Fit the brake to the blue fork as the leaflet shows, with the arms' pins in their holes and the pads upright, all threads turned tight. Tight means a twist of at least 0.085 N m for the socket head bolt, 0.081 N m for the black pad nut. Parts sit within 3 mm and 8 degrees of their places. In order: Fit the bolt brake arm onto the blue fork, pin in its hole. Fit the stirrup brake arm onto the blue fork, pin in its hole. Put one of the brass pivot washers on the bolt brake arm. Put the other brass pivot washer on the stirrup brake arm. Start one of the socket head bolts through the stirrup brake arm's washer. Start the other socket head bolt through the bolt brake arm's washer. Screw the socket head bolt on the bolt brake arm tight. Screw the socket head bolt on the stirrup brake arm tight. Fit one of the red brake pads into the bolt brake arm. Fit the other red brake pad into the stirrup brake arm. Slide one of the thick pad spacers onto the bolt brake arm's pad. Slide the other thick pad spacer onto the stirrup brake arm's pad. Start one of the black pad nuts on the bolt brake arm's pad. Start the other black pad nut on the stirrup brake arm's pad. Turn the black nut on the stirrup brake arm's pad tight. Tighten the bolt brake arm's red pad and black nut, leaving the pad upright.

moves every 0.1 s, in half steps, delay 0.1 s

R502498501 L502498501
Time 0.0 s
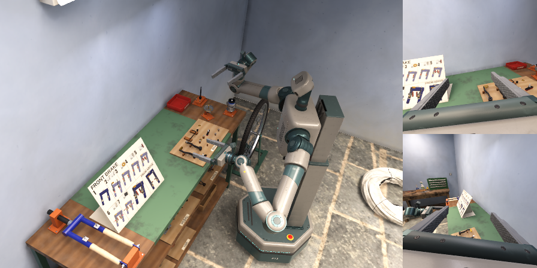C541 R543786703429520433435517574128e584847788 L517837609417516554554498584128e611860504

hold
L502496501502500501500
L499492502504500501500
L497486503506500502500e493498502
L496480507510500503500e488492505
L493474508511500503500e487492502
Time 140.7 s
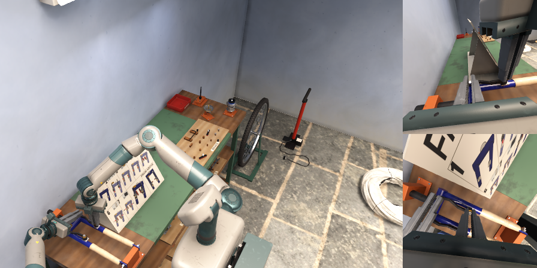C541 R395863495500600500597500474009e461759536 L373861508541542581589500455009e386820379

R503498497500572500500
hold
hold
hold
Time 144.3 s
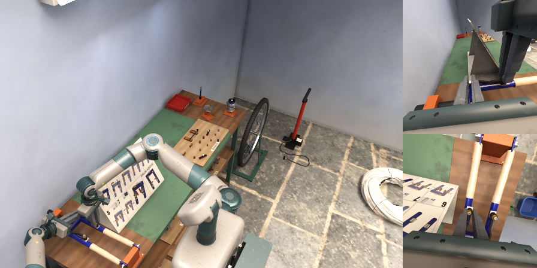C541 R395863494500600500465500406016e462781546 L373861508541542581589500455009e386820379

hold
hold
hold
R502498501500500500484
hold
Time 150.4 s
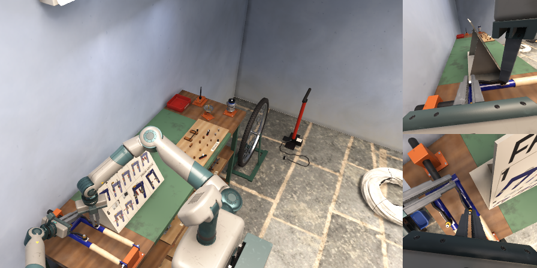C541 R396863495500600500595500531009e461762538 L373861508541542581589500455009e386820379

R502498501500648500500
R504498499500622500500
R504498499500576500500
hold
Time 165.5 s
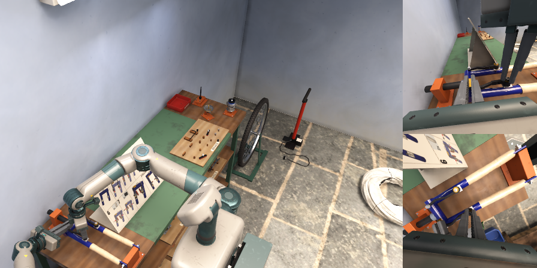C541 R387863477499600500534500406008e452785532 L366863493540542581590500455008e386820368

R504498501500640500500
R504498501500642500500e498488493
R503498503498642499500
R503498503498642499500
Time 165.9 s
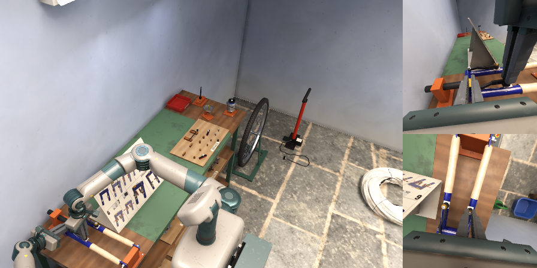C541 R387863477499600500454500411008e452784532 L366863493540542581590500455008e386820368

R503498503498642499500
R503498503500642500500
R503498503500642500500e497486491
R505498504500642500500
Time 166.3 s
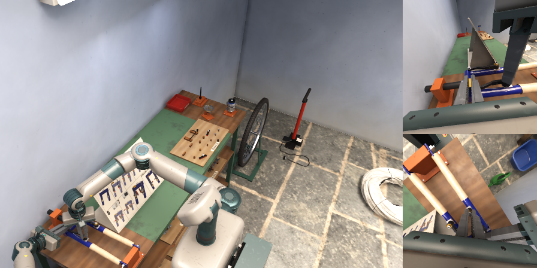C541 R386863477499600500403499476008e452782531 L366863493540542581590500456008e386820368

R505498504500642500500
R505498504500642500500
R505498504501642498500
R505498504499642498500e497482489
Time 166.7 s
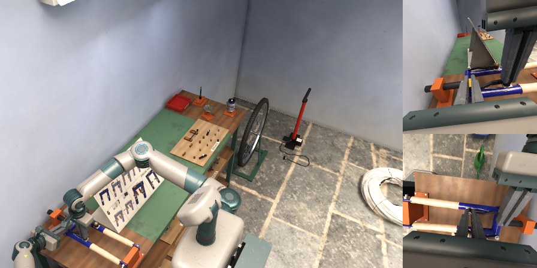C541 R386863477499600500418499557008e452779530 L366863493540542581590500455008e386820368

R505498504498642499500
R508498502500642500500
R508498502501642498500
R508498502501642498500
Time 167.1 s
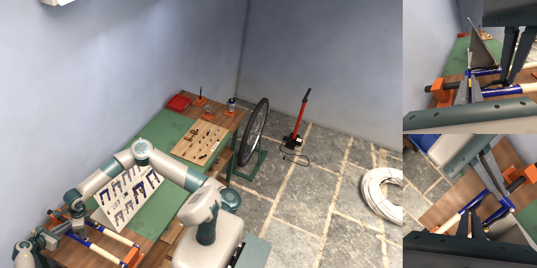C541 R386863477499600499488501599008e452775529 L366863493540542581589500455008e386820368

R508498502501642498500
R506498502501642498500
R506498502501642498500
R506498500498642499500
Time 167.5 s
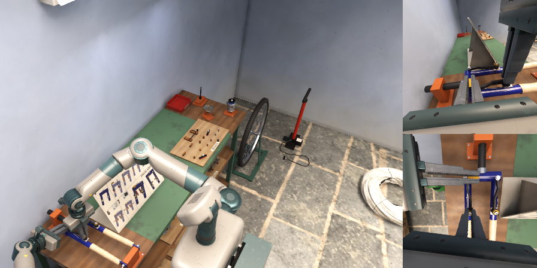C541 R386863477499600500567501574008e452771528 L366863493540542581589500455008e386820368

R506498500500644500500e498474480
R506498500498642499500
R506498500499642498500
R506498500499642498500
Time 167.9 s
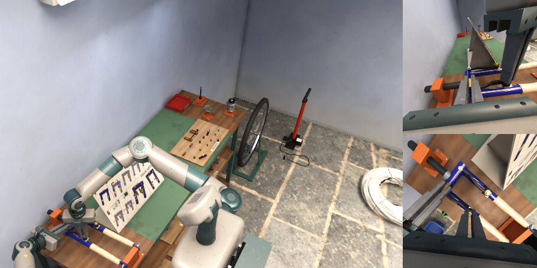C541 R386863477499600500600501499008e452767525 L366863493540542581589500455008e386820368

R504498499501618498500
R504498499500572500500
hold
hold
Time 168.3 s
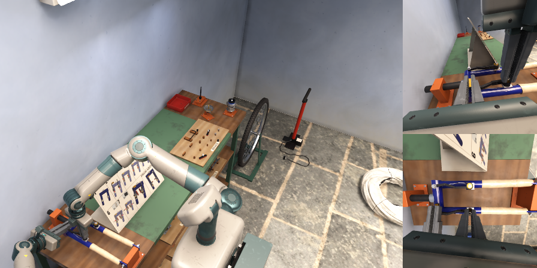C541 R387863477500600500580500441008e452762522 L366863493540542581589500455008e386820368

R504498501
R504498501500500500500
R504498501500500500510
R504498501500500500508
hold
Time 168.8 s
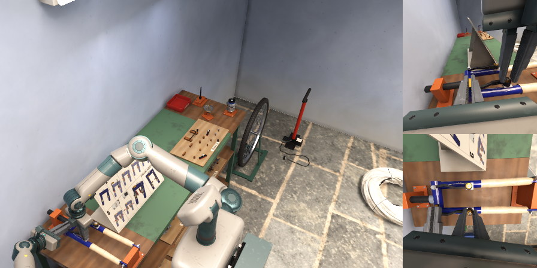C541 R387863477500600500580500440018e452762522 L366863493540542581590500455008e386820368

hold
R502498501500474500500
R504498501500430500500
R504498501500388500500
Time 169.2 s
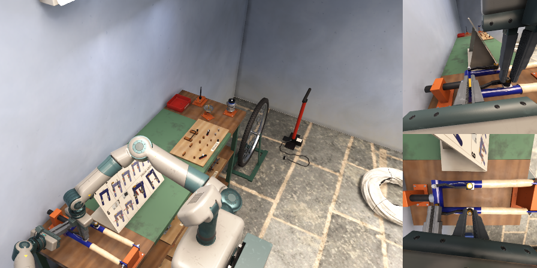C541 R387863477500600500584500446016e452762522 L366863493540542581590500455008e386820368

R504498501500366500500
R504498501500360500500
R502498501499358502500e497530511
R502498499499358502500
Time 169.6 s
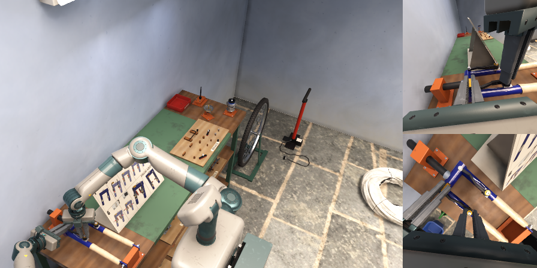C541 R387863477500600500598500520016e452767525 L366863493540542581589500455008e386820368

R502498501501356502500
R504498499502358501500
R504498501502358501500
R504498501500358500500
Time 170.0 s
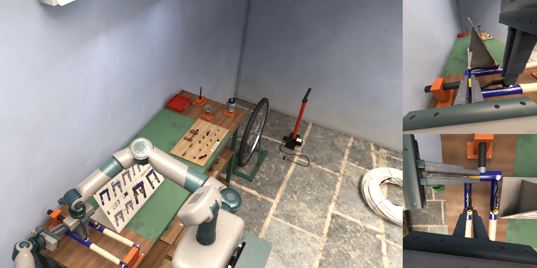C541 R387863477500600500549500587016e452771527 L366863493540542581590500455008e386820368

R502498501500358500500
R504498501500358500500
R502498501500358500500
R504498501500358500500e499522504
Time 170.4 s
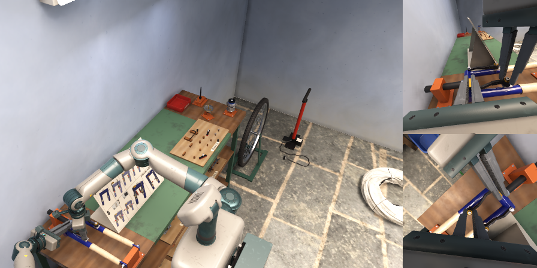C541 R387863477500600500467500594016e452776529 L366863493540542581589500455008e386820368

R504498501500358500500
R504496501499358502500
R504498501500356500500
R504500501500358500500
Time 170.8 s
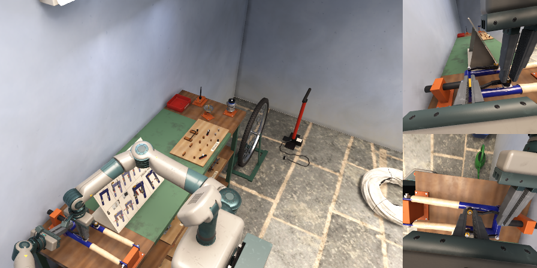C541 R387863477500600500407500538016e452779530 L366863493540542581590500455008e386821368

R502498501500358500500
R502498501500358500500e498514499
R502498499500358500500
R504498499502358501500
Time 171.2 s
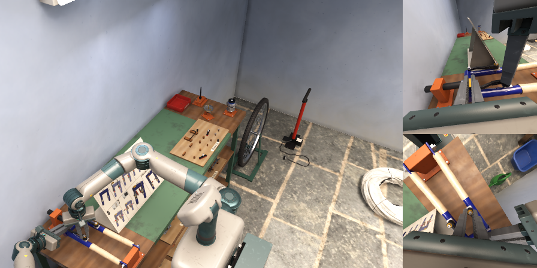C541 R387863477500600500411500455016e452782531 L366863493540542581589500455008e386820368

R504498499502358501500
R504498501502356501500
R502498501500356500500
R502498501500358500500
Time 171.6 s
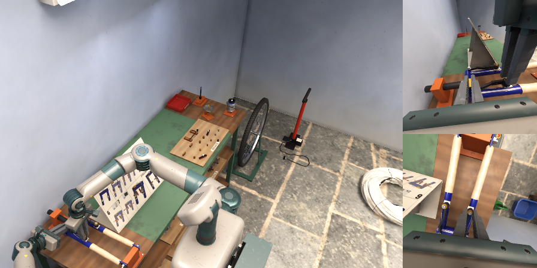C541 R387863477500600500475500403016e452784531 L366863493540542581590500455008e386820368

R504498501500358500500
R504498501500384500500
R504498501500428500500e499504498
hold
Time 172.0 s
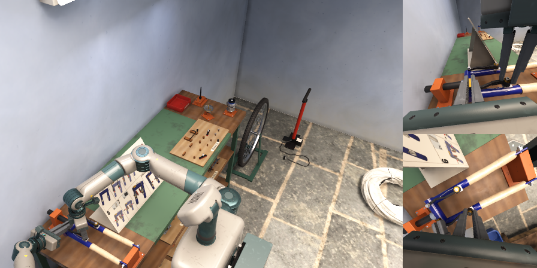C541 R387863477500600500550500413016e452786532 L366863493540542581589500455008e386820368

hold
hold
hold
R502498501499500502484
hold
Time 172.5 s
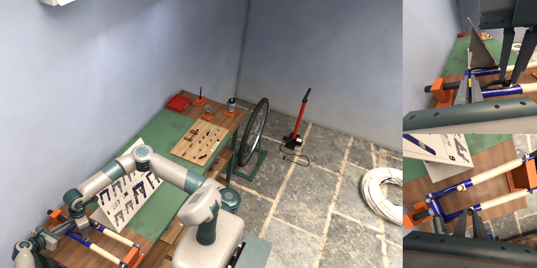C541 R387863477500600500556500417016e452786532 L366863493540542581589500455008e386820368

hold
hold
R502498501500526500500
R502498501500570500500
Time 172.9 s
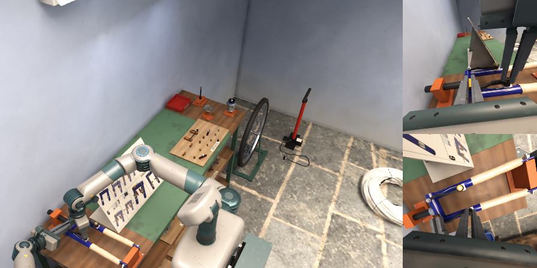C541 R387863477500600500556500417009e452786532 L366863493540542581589500455008e386820368

R502498501500612500500
R502498501500634500500
R502498501500642500500e499492496
R502498501500644500500
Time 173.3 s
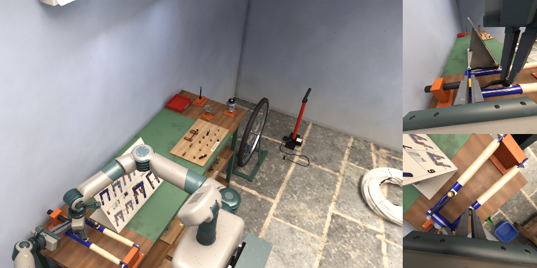C541 R387863477500600500507500400009e452785532 L366863493540542581590500455008e386820368

R501498502500644500500
R503498503500644500500
R503498503500644500500e499488496
R503498503500644500500
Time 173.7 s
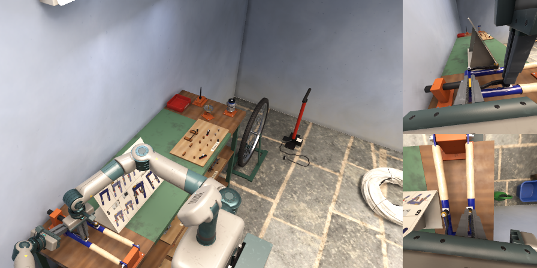C541 R387863477500600500429500429009e452783531 L366863493540542581590500455008e386820368

R503498503500644500500
R503498503500644500500
R505498504500642500500
R505498504500642500500e500484494
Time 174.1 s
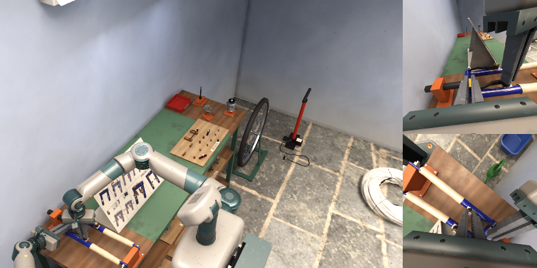C541 R386863477500600500400500506009e452781531 L366863493540542581590500455008e386820368

R505498504500644500500
R505498504500644500500
R507498504500644500500
R507498504500642500500
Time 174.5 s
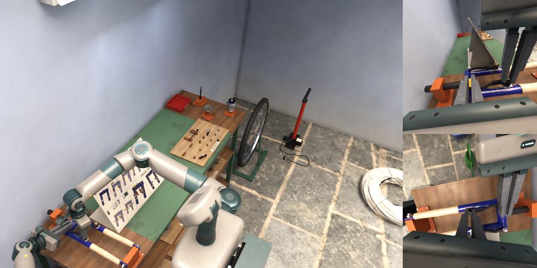C541 R386863477499600500439500579009e452778530 L366863493540542581589500455008e386820368

R508498502501644498500
R508498502499644498500e496480486
R508498502499644498500
R508498502498642499500
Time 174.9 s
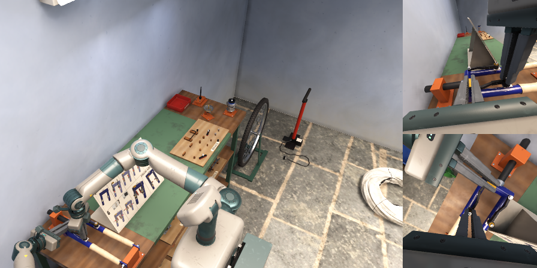C541 R386863477499600500519500598009e452774529 L366863493541542581589500455008e386820368

R508498500501642498500
R506498500501644498500
R506498500501644498500
R506498500499644498500
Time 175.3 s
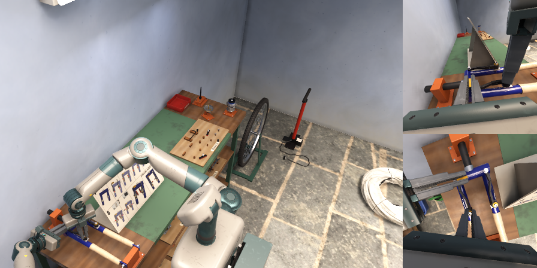C541 R386863477499600500586501551009e452770527 L366863493541542581589500455008e386820368

R506498500498642499500e496476478
R506498500498642499500
R504498499500616500500
R504498499500572500500
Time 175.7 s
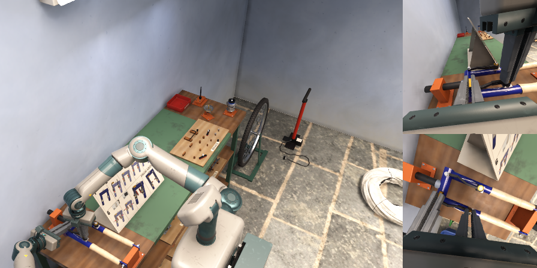C541 R386863477499600500595501468009e452765524 L366863493541542581589500455008e386820368

hold
hold
hold
hold
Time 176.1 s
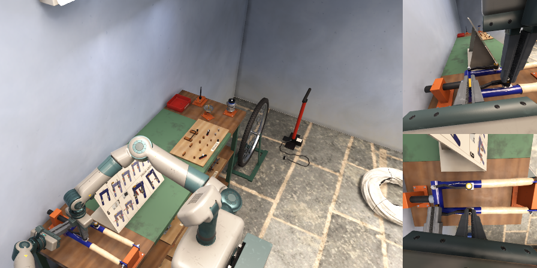C541 R387863477499600500580501440009e452762522 L366863493541542581589500455008e386820368

R504498499500500500510
R504498499500500500507
hold
hold
R501498502500474500500
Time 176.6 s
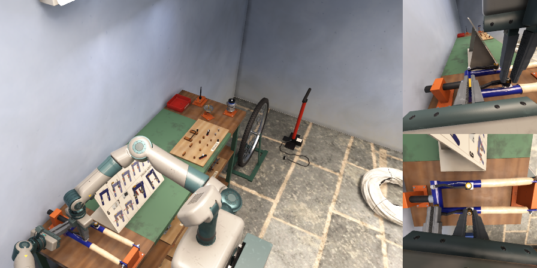C541 R387863477499600500580501440016e452762522 L366863493540542581590500455008e386820368

R501498502500432500500
R504498501500390500500
R504498501500370500500
R504500501500362500500
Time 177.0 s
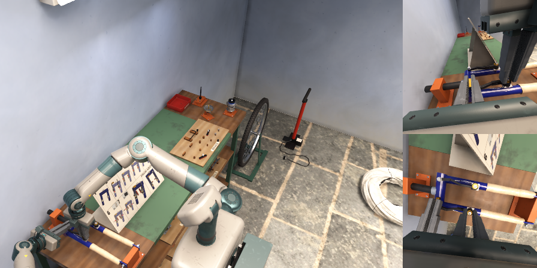C541 R386863477500600500595500468016e452765524 L366863493540542581590500455008e386820368

R502498501500362500500
R502498501500360500500
R504498501500362500500
R504500501499362502500e499526510
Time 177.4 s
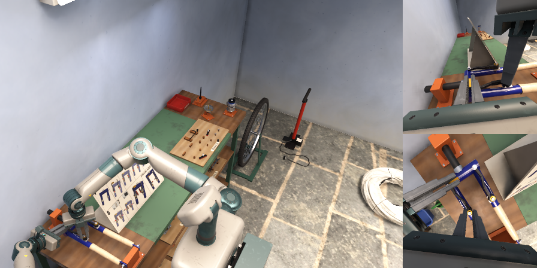C541 R387863477500600500588500548016e452770527 L366863493541542581589500455008e386820368

R504498501499362502500
R504498501499360502500
R504498499502360501500
R502498501502362501500
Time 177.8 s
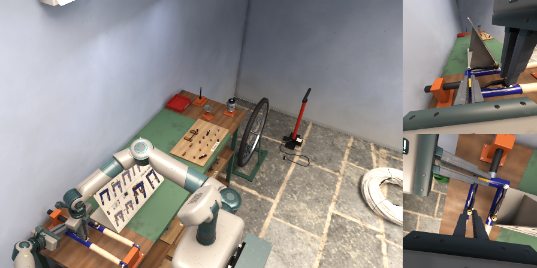C541 R387863477500600500524501597016e452774529 L366863493540542581589500455008e386820368

R502498499500362500500
R502498501500362500500
R504498501500362500500
R503498503499362502500e499516504
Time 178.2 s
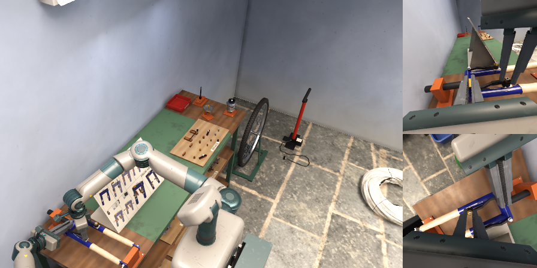C541 R387863477500600500445500583016e452778530 L366863493540542581589500455008e386820368

R504500501500362500500
R504498501500360500500
R502498499500360500500
R502498501500360500500
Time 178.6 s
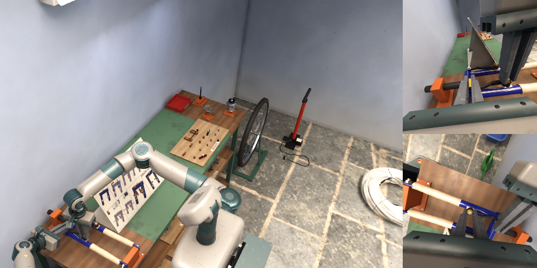C541 R387863477500600500401500515016e452780531 L366863493540542581589500455008e386820368

R504498501500362500500
R504498501500362500500
R504498501502362501500
R502498501501386502500
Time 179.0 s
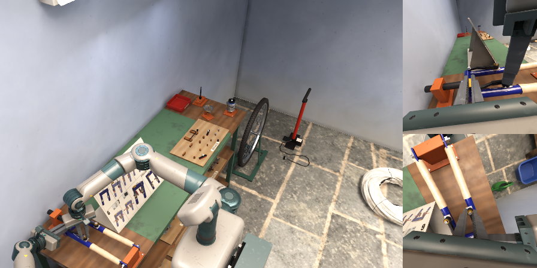C541 R387863477500600500422500437016e452784531 L366863493541542581589500455008e386820368

R502498499499430502500
hold
hold
R504498501
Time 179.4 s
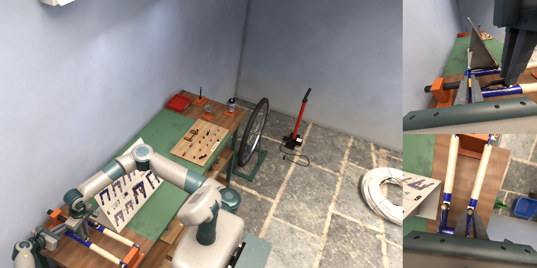C541 R387863477499600500463499407016e452785532 L366863493540542581589500455008e386820368

hold
R504498501500500500484
hold
hold
hold
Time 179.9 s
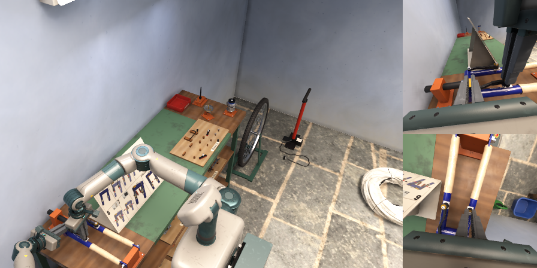C541 R387863477499600499463499407009e452785532 L366863493540542581590500455008e386820368

R503498503500524500500e496492493
R503498503500568500500
R503498503500610500500
R503498503501632498500
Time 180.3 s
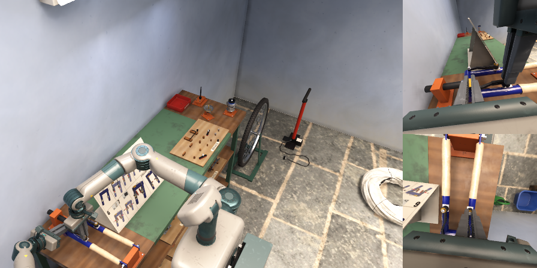C541 R387863477499600499444499417009e452784532 L366863493540542581590500455008e386820368

R503498503501638498500 L504498501
R503498503500640500500
R503498503500640500500
R505498504500640500500
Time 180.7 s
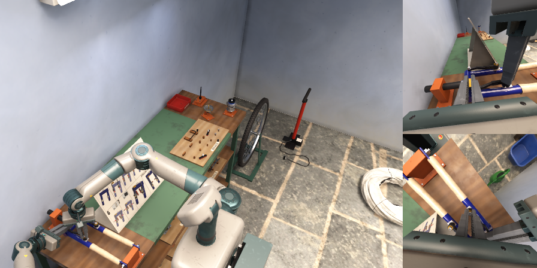C541 R386863477500600500401500484009e452782531 L366863493541542581589500455008e386820369

R505498504500640500500e498486493
R505498504500640500500
R505498504500640500500
R506498502500640500500
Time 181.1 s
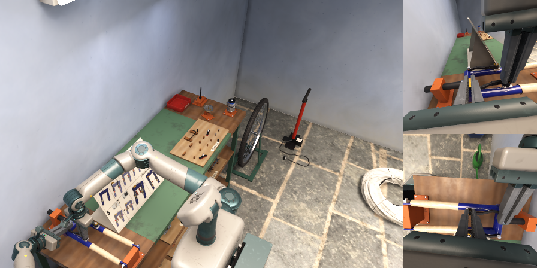C541 R386863477499600500421500561009e452779531 L366863493541542581589500455008e386820369

R506498502500640500500
R506498502498640499500e497480489
R506498502498640499500
R504498501498640499500
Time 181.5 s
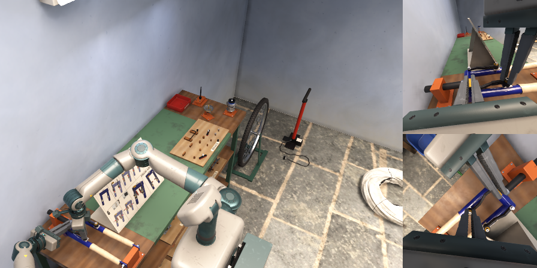C541 R386863477499600499492500600008e452776530 L366863493541542581589500455008e386821369

R504498501501640498500
R503498503501640498500
R503498503500640500500
R503498503500640500500
